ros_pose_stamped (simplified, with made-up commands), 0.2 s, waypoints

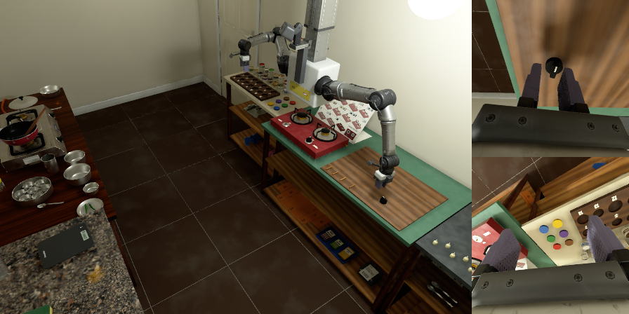R 200 -528 1137, 0 0 -100, -29 -96 0, 94. L 91 759 894, -1 0 -100, -99 13 1, 26. Base. Camera 1446 1479 2165, -39 -67 -63, -86 51 -1
right_pose: {position: {x: 0.1997, y: -0.5284, z: 1.1375}, orientation: {x: -0.989, y: 0.147, z: -0.001, w: 0.001}}
right_gripper: {position: 0.0940}
left_pose: {position: {x: 0.0912, y: 0.7587, z: 0.8940}, orientation: {x: 0.661, y: -0.751, z: -0.002, w: 0.002}}
left_gripper: {position: 0.0263}
base: {forward: 0.0000, left: 0.0000, turn_left: 0.000}

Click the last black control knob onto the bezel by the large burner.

right_pose: {position: {x: 0.1992, y: -0.5296, z: 1.1379}, orientation: {x: -0.989, y: 0.147, z: -0.001, w: 0.001}}
left_pose: {position: {x: 0.0907, y: 0.7572, z: 0.8932}, orientation: {x: 0.661, y: -0.751, z: -0.002, w: 0.003}}
base: {forward: -0.0003, left: 0.0287, turn_left: 0.011}
